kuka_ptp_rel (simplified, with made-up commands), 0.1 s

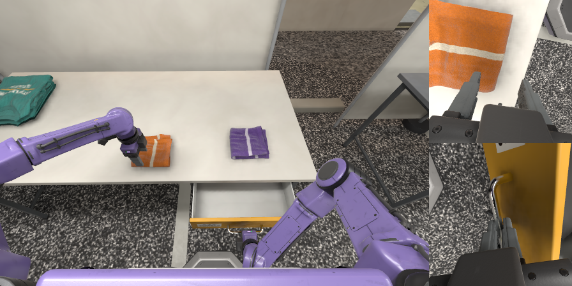R joints 65 17 32 113 -148 -91 80, 268 -125 690, 53 0 -85, 85 2 53, 10. L joints 84 56 76 94 -71 -83 -26, 517 294 881, 0 0 -100, -100 -1 0, 59. Torso joints 817. Base. Head 0 54. Camera 124 0 1523, 58 0 -81, 0 -100 0

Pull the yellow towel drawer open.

R: PTP_REL {A1 -0.31, A2 -0.01, A3 -0.08, A4 0.40, A5 0.19, A6 -0.26, A7 0.16}
R: GRIP(0.3)
